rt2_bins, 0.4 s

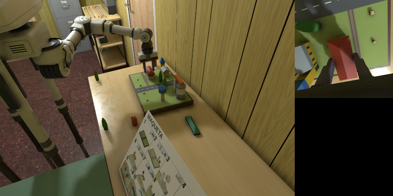R 691 237 83, 1 0 -100, -99 -11 -1, 43. Base. Camera 557 -801 686, 8 78 -62, 98 -16 -8

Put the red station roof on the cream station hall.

0 128 128 121 128 128 128 177 128 128 128
